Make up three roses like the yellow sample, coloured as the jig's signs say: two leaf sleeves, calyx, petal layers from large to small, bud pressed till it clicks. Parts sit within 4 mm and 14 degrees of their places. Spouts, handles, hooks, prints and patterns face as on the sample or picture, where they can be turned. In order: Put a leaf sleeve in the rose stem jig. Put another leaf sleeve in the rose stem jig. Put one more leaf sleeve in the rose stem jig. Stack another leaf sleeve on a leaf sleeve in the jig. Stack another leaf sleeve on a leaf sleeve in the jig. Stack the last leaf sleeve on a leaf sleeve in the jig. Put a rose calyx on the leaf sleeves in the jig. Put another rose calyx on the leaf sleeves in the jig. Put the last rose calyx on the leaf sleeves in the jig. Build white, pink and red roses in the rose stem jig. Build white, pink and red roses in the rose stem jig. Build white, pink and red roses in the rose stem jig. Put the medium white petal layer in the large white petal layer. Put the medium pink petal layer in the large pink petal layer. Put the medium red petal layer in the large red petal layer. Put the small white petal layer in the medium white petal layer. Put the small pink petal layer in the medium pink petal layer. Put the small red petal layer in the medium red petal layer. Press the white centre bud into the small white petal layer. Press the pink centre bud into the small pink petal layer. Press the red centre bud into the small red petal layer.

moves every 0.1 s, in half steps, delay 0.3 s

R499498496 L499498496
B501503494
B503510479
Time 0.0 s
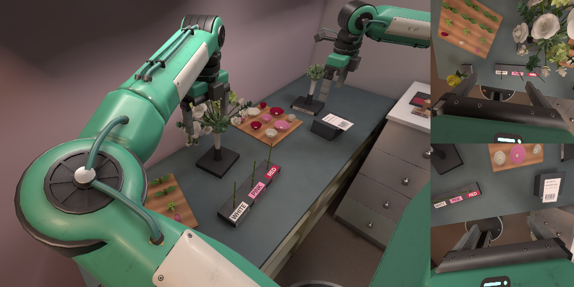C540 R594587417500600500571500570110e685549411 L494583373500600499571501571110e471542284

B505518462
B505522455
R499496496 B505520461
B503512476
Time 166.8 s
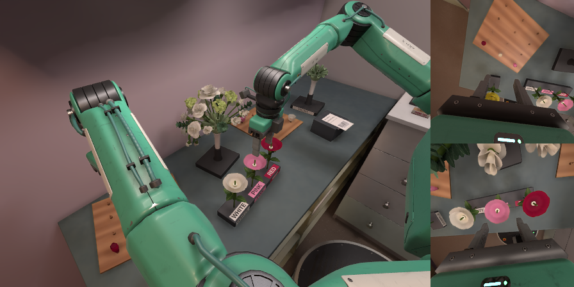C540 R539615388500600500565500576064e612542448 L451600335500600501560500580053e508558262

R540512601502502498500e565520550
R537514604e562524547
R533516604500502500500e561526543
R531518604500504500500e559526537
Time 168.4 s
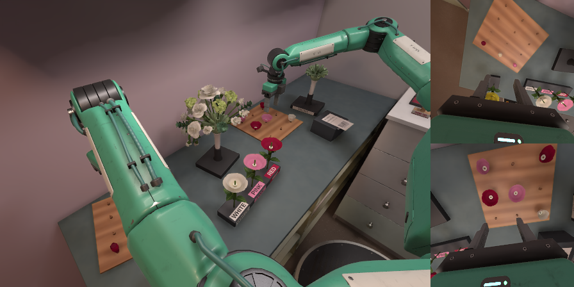C540 R562637476501600500570500571064e653563477 L451600335500600500560500580053e508558262

R504548526
R501530508e486508498
Re488502498
hold
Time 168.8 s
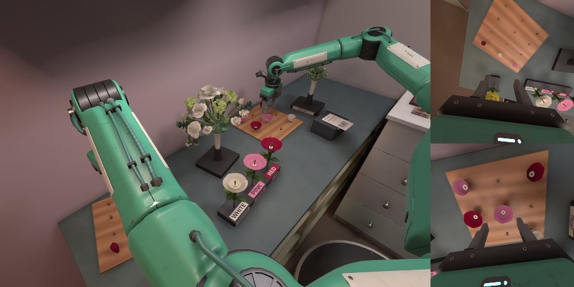C540 R563650489501600500571500570064e652570478 L451600335500600500560500580053e508558262

hold
hold
hold
hold
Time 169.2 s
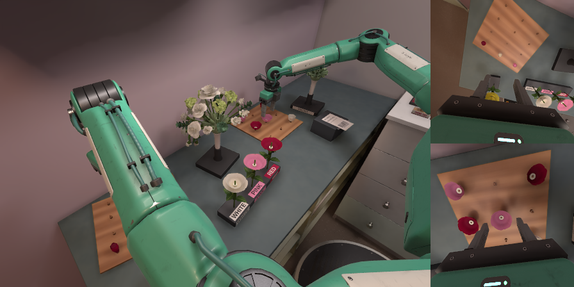C540 R563653489500600500571499570064e652570478 L451600335500600500560500580053e509558262

R499498496
hold
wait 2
R502514498
R500528498
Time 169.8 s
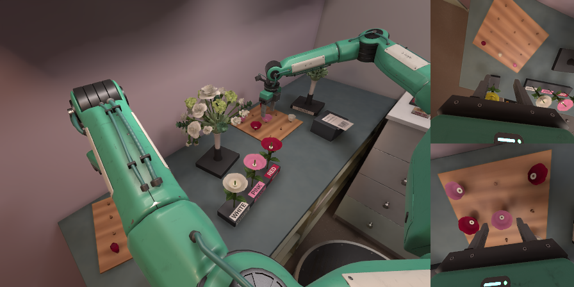C540 R563653489500600500571499570064e651570478 L451600335500600500560500580053e509558262

R500532498498502500500
R502524500
R502514500
R502504500
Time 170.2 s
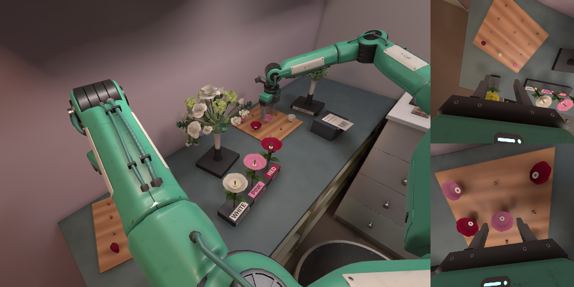C540 R563657489500600500571500570064e650572478 L451600335500600500560500580053e509558262

hold
R502498500502500500485
hold
R502498498
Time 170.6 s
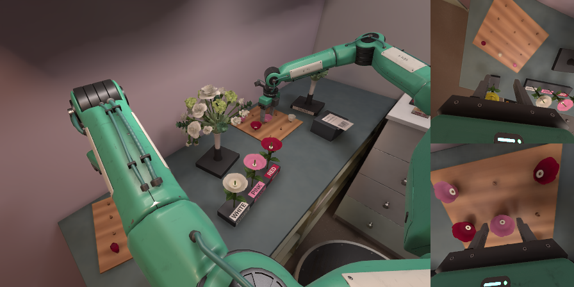C540 R563660489500600499572500570064e650573478 L451600335500600500560500580053e508558262

hold
R502496500500500500496
R502478500
R502456498
